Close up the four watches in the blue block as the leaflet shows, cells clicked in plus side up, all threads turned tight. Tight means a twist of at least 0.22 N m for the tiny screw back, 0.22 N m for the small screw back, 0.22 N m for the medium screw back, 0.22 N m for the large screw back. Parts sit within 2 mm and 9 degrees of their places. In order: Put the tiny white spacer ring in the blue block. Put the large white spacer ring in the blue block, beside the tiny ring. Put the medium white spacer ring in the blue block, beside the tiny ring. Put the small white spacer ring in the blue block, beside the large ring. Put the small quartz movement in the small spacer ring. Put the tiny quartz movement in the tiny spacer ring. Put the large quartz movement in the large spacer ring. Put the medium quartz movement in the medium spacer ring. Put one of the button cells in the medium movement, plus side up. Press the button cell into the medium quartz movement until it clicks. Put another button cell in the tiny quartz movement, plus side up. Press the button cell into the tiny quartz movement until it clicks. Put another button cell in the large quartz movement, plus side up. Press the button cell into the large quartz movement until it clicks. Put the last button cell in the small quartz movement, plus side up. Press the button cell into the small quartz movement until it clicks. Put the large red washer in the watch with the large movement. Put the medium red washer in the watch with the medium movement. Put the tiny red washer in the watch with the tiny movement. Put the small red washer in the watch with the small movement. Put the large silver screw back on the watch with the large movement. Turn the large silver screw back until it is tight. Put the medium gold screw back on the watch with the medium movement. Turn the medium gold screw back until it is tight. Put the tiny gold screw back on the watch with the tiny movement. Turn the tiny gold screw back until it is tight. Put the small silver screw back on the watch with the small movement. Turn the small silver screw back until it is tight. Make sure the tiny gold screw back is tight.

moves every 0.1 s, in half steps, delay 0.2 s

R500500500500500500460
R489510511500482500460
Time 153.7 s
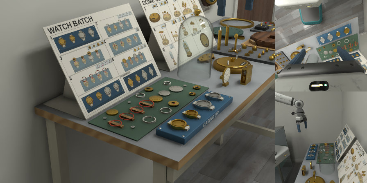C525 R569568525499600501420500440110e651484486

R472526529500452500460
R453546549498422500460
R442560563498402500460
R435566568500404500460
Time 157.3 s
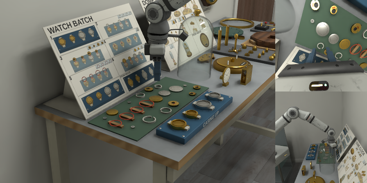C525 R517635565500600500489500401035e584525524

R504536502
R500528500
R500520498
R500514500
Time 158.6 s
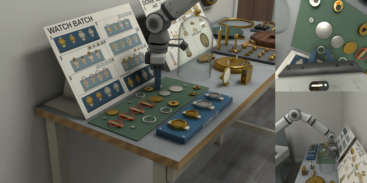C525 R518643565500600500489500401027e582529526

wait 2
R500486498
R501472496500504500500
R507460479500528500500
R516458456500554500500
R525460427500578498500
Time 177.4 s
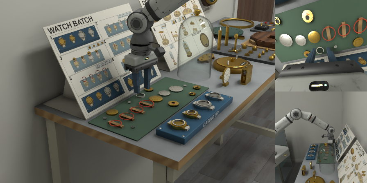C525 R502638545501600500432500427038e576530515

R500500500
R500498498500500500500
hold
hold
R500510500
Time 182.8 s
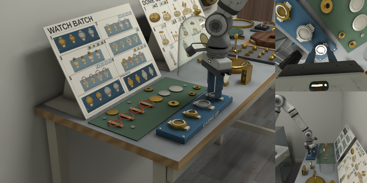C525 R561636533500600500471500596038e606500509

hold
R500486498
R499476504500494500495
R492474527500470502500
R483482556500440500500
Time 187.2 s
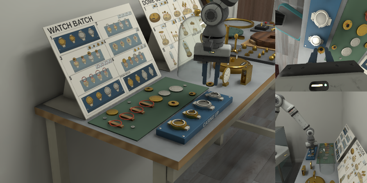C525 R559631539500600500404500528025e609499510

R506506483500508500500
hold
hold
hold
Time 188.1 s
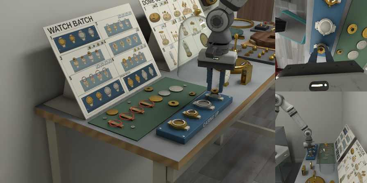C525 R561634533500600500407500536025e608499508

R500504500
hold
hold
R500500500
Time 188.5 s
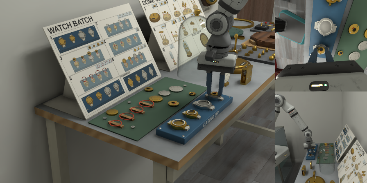C525 R561636533500600500407500536025e607500508

R500500500500500500510
R500500500500500500507
hold
hold
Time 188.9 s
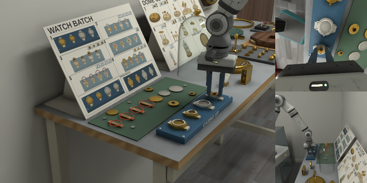C525 R561636533500600500407500536030e607500508

hold
hold
R500488500
R498474502500504500497
R486464514500522500500
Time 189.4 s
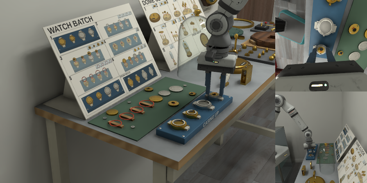C525 R561636533500600500407500536032e607500508

R472466529500542498500
R452482548500560498500
R440504559500570500500
R443530555500572500500
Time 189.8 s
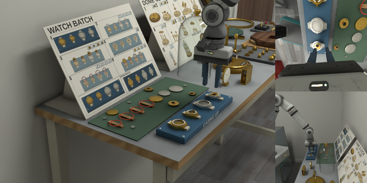C525 R557629537500600500416500554029e609498508

R456546545502568500500
R474546527502558500500
R486536514502548500500
R495520505500528500500
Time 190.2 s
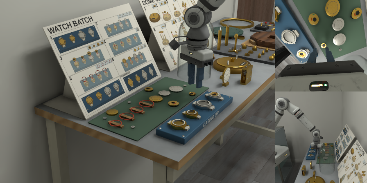C525 R547636548500600500453500588029e600506515

hold
hold
hold
hold
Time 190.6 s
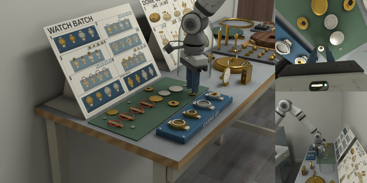C525 R546639549500600499468501595029e597510518

R500508498
R500516498
R500518500
R500512500
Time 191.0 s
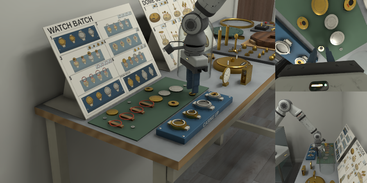C525 R546640549500600500468501595029e597510518

R500506500
hold
R500500500
R500500500502500500492
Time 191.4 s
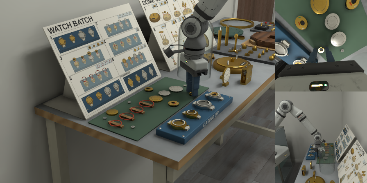C525 R546643548500600500468501595029e595511519

hold
R500498500500500500492
R502498500500500500492
hold
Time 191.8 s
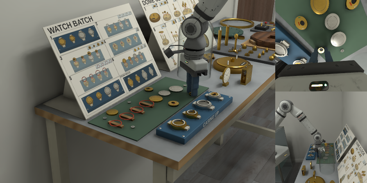C525 R546643548500600500468500595022e595511518

R500500498500500500492
hold
hold
hold
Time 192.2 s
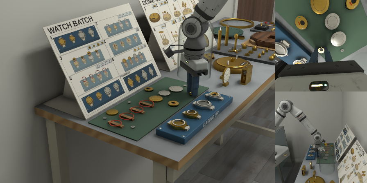C525 R546643548500600500468500595021e595511518

R500488500
R500472498500498500500
R500454488500486500500
R496446471500472500500
R491444442500462500500
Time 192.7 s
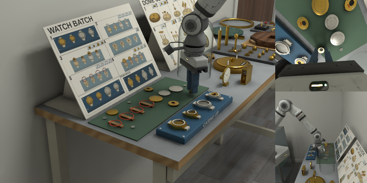C525 R546639548500600500467500594021e597510518

R488448418498454500500
R486462401498450500500
R485476397498450500500
R485492395500452500500
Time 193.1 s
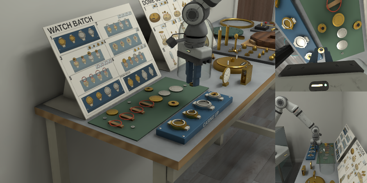C525 R543628535500600500441500581021e602503509

R485500395498452500500
R488514404498452500500
R486522418498454500500
R491526440498462500500
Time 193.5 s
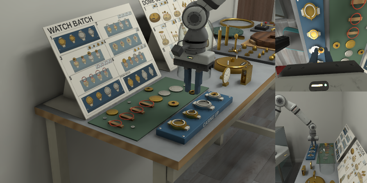C525 R540627513500600500417500555021e602500498

R495524463498470500500
R498514484500482502500
hold
hold
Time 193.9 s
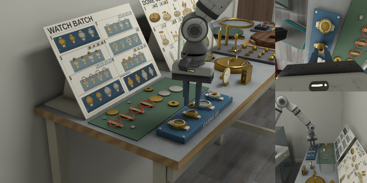C525 R538632502501600500405501532021e598502493

R500500500
R500502500
R500510498
R502518498500502500500
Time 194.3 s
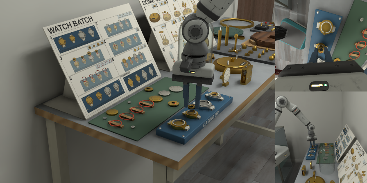C525 R538632502500600500405500531021e598502492

R502518500
R500512500
R500506500
R500504500
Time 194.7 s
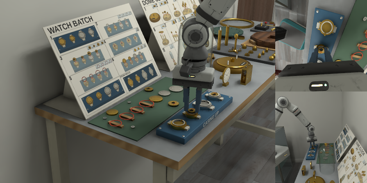C525 R538635502500600500405500532021e596503493

R500502500
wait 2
R500500500500500500510
R500500500500500500507
hold
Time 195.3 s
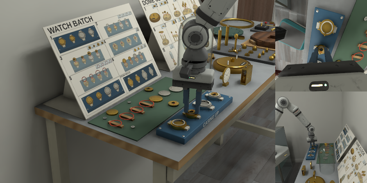C525 R538636502500600500405500532021e595504493

hold
hold
hold
hold
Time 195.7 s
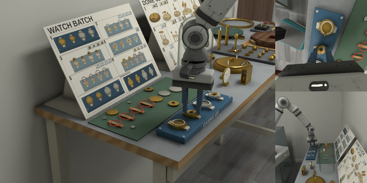C525 R538636502500600500405500532028e595504493

hold
R500486500
R499476504500500500513
R491472527500502500500
R479480554
R468496581500504500500
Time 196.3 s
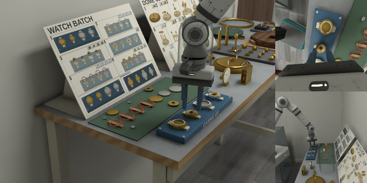C525 R538633503500600500405500532036e597503493

R464508594500504500500
R464520592500504500500
R470530581500504500500
R479534556500504500500
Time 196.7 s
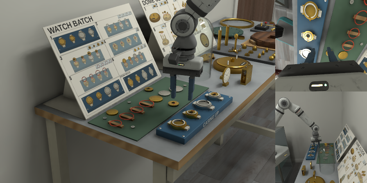C525 R532632520500600500406500534041e595506500

R488532531
R495518511
R499506504
hold
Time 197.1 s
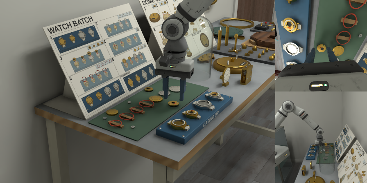C525 R528639530500600499407500536041e589513507

hold
R500510500
R500518500
R500520500
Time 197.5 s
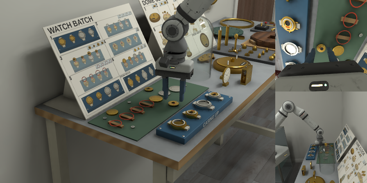C525 R528639530500600500407500536041e588513508

R500512500
R502506498
hold
hold
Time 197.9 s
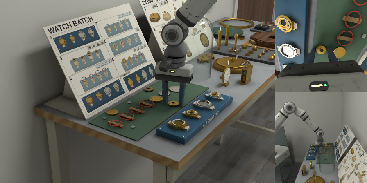C525 R528643530500600500407500536041e587515508

R500500500500500500492
hold
R500500500500500500492
R500500500500502500492
hold
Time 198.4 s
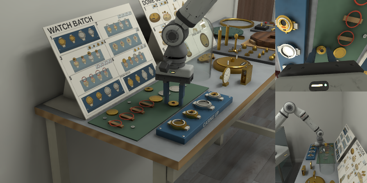C525 R528643530500600500407500536034e586515508

R500500500500500500492
hold
hold
R500486500
R500474500500494500500
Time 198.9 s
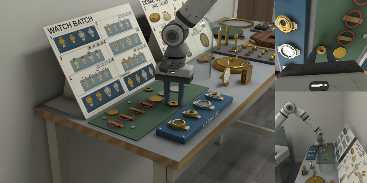C525 R528643530500600500407500537033e586515508

R504464499500468500500
R511462493500438500500
R522458487500412500500
R533458480498398500500
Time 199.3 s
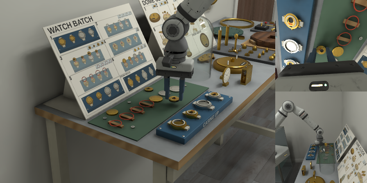C525 R528638530500600500403500522033e589513508

R543466475498390500500
R550476472498388500500
R552488470500388500500
R552496468500390500500
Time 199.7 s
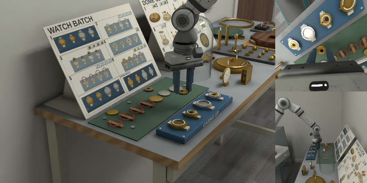C525 R534631526500600500408500460033e596506504

R550504472498392500500
R543508475498398500500
R530514484498412500500
R518514488500430500500
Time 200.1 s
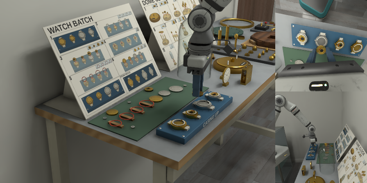C525 R546630519500600500473500404033e603500501

R509510495500458500500
hold
hold
hold
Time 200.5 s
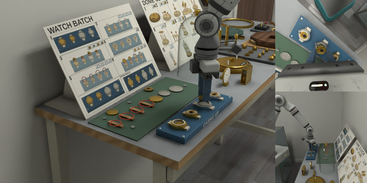C525 R549632517500600500515500401033e604499500

R500508500
R500518500
R500518500
R500512500
R500506500
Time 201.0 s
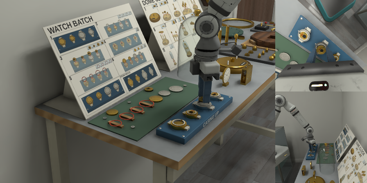C525 R550634517500600500515500401033e602500500

R500504500
R500502500
hold
hold
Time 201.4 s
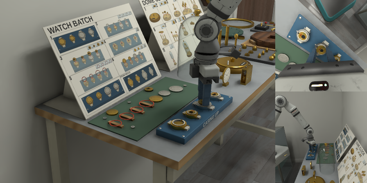C525 R549636517500600500515500401033e601501501

R500500500
R500500500500500500510
R500500500500500500507
hold
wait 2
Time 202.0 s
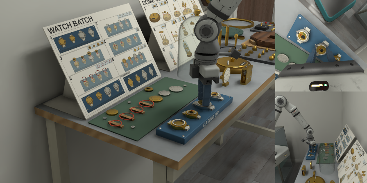C525 R550636517500600500515500401038e601501501

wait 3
R500486500
R498476504500502500497
R482474518500510500500
R463484536500520500500
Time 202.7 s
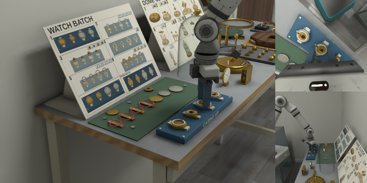C525 R549635517500600500515500401040e602501500

R445492553500528500500
R437496565500532498500
R431498570500534500500
R428502572500534500500
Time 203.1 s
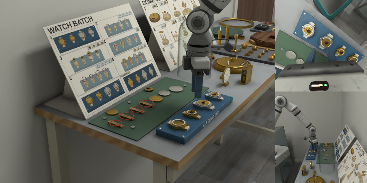C525 R543631524500600500502500400037e600502503

R431504570502534500500
R431508570502534500500
R431512570502534500500
R431518568500534500500
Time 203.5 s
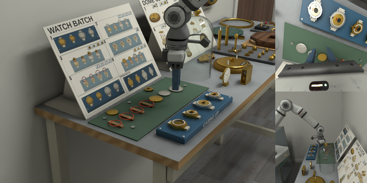C525 R529631539501600500478500403037e592511511

R438522563500534502500
R447524554502532502500
R463524540502528500500
R475522523500522500500
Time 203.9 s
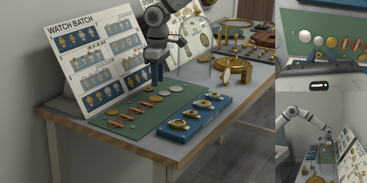C525 R515635553501600499454500411037e583523519

R489514511500512502500
hold
R500498500502500500500
R500498498
